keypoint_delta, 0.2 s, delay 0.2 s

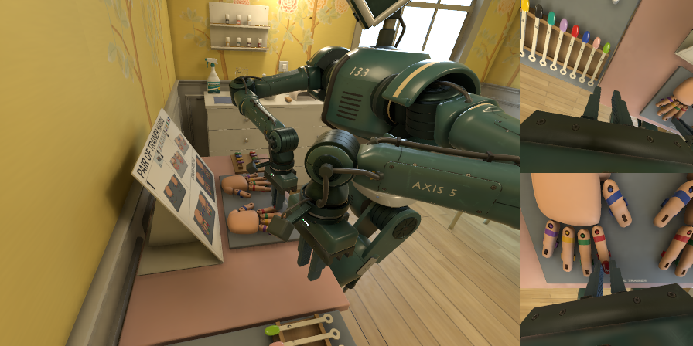R 73 452 598, 0 100 1, -44 -1 90, 13. L 100 345 285, 0 100 1, -43 -1 90, 21. Base. Camera 488, 2 50 87, 100 -4 0

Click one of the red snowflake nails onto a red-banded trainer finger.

R500495500494499512505499489 L500500500
